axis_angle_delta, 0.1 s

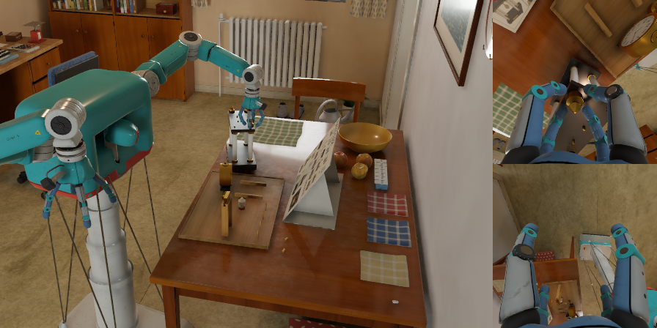R 359 -483 1209, -1 0 -100, -76 65 1, 126, tips 0 -73 123, 72 0 123, 0 72 123, -72 0 123. L 338 592 968, -1 -1 -100, 17 -99 0, 38, tips 0 26 123, 25 0 123, 0 -26 123, -26 0 123. Base. Camera 1064 -1227 1847, -33 81 -48, 92 39 2

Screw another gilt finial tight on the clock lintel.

right position: 0.0 0.0 0.0
left position: 0.0 0.0 0.0; rotation: 0.00 0.00 1.00 29.0; gripper: 3.8; thumb: 0.0 0.0 0.0; index: -0.1 0.0 0.0; middle: 0.0 0.0 0.0; ring: 0.1 0.0 0.0
base: 0.0 0.0 0.0
